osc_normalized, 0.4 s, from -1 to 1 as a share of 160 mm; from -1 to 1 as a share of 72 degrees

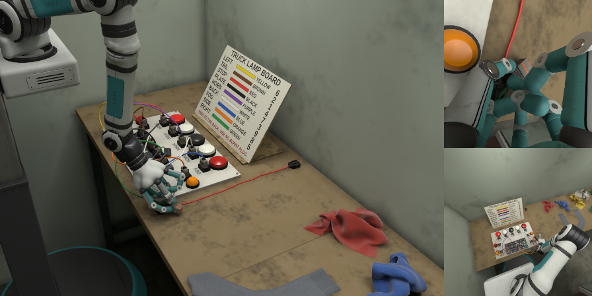R 313 -362 30, 41 -43 -80, -55 -82 16, 15, tips 0 -18 150, 25 -10 108, -4 -5 134, -7 20 145, 20 6 93. Base. Camera -78 -1348 894, 42 73 -54, 87 -49 1

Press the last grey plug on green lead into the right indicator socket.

[0.049, -0.059, 0.342, 0.020, 0.035, -0.053, 1.00, 0.000, 0.000, 0.000, 0.000, 0.000, 0.000, 0.000, 0.000, 0.000, 0.000, 0.000, 0.000, 0.000, 0.000, 0.000, 0.000, 0.000, 0.000]
